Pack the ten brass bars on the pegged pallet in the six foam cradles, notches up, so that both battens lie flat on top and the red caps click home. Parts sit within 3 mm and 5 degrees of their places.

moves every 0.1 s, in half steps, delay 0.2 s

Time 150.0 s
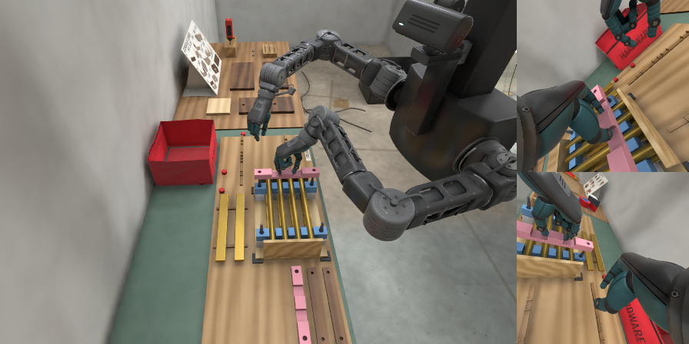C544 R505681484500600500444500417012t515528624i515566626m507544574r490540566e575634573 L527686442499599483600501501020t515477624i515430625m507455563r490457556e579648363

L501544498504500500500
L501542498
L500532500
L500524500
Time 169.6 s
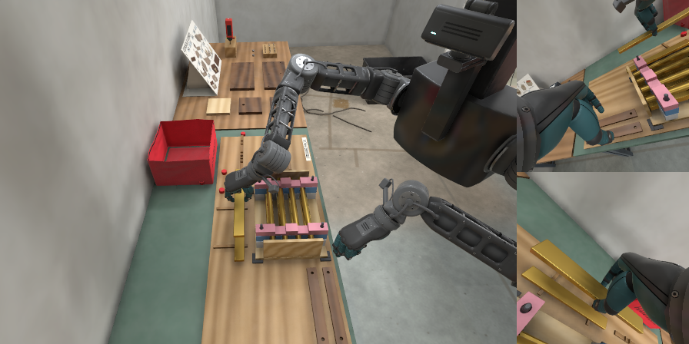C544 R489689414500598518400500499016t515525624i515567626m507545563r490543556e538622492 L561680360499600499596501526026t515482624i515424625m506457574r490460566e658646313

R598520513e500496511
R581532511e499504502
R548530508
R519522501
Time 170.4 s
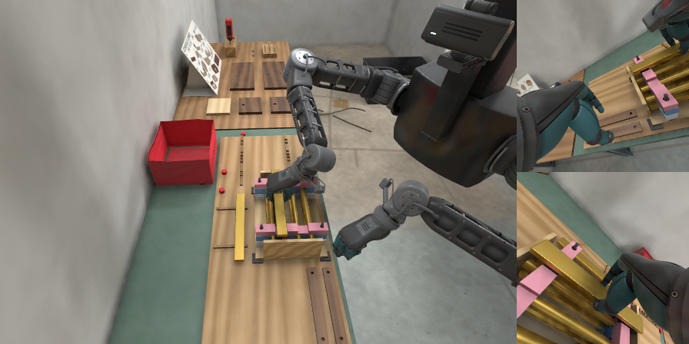C544 R518695417500598519400500499016t515525624i515567626m507545563r490543556e539621496 L561680360499600499596501526026t515482624i515424625m506457574r490460566e658646313

R496502499
R494506498501502498500
hold
hold
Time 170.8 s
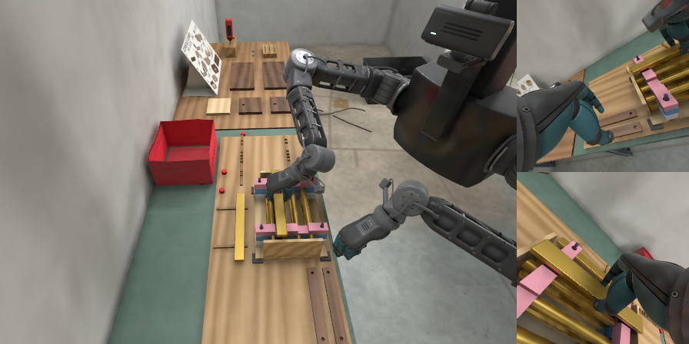C544 R518695417501598519400501499016t515525624i515567626m507545563r490543556e538621496 L561680360499600499596501526026t515482624i515424625m506457574r490460566e658646313

hold
R501508498
R501516498499498502500
R503520499
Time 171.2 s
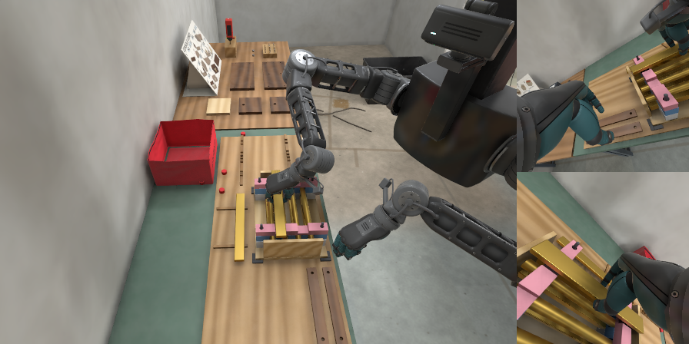C544 R518696417501598519400502500016t515525624i515567626m507545563r490543556e538622496 L561680360499600499596501526026t515482624i515424625m506457574r490460566e658646313

R502518501
R500510500
hold
hold
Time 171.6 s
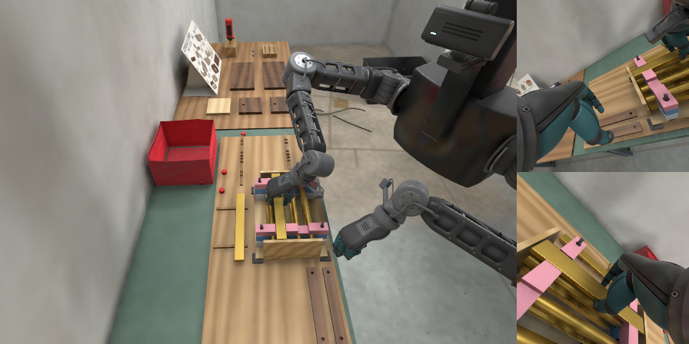C544 R518700417501598519400501499016t515525624i515567626m507545563r490543556e538624495 L561680360499600499596501526026t515482624i515424625m506457574r490460566e658646313

R500502500502500501500t501510498i501491498
R500500500t500503499i500497499
R500498500t500499500i500501500
R499494502t500497500i500503500
R499484502t500495500i500505500
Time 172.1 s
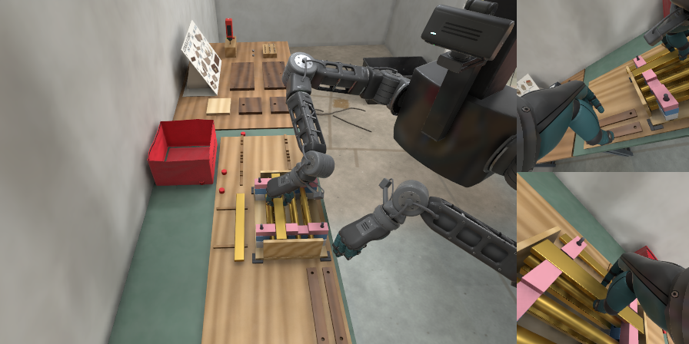C544 R518700417500598519400500499017t515524624i515567626m507545563r490543556e538624495 L561680360499600499596501526026t515482624i515424625m506457574r490460566e658646313

R496472499t500493500i500508500m500499505r500498504
R474464495t500497500i500505500m500499506r500499505e504482501
R450466492m500500506r500499505e504484501
R426494487m499500506r500499506e499504491
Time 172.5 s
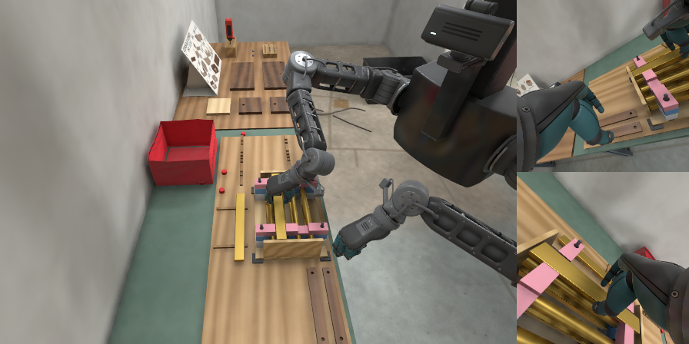C544 R518697417500598519400500499024t515519624i515572626m507544563r490543556e538622495 L561680360499600499596501526026t515482624i515424625m506457574r490460566e658646313

R410528483498500499500t500501500m499500506r500499505e495524479
R404546483r500499504
R408552484m500500502
R423562488m500500501
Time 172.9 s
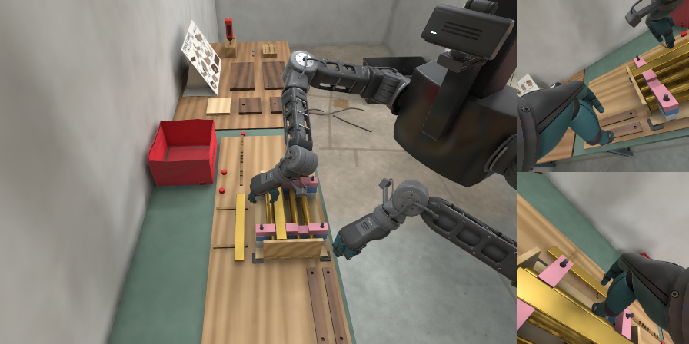C544 R505694415501598519400501499026t515518624i515575626m506544571r490541563e538623493 L561680360499600499596501526026t515482624i515424625m506457574r490460566e658646313

R443566492499502502500r500500501
R472552496
R491530496e502510490
R498512499
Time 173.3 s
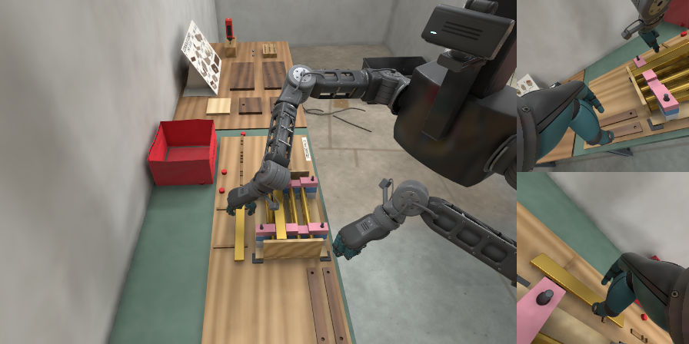C544 R487706412501598519400501499025t515519624i515575626m506544574r490540565e537632486 L561680360499600499596501526026t515482624i515424625m506457574r490460566e658646313

hold
hold
hold
R499514502
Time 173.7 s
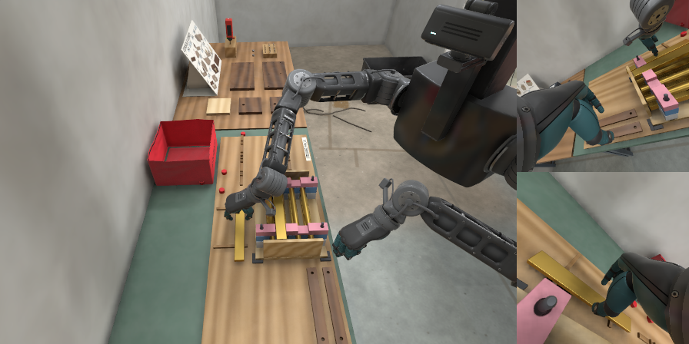C544 R485712412501598519400501500025t515519624i515575626m506543574r490540566e537634485 L561680360499600499596501526026t515482624i515424625m506457574r490460566e658646313

R499526502500498500500
R502532501
R502532501
R500528500
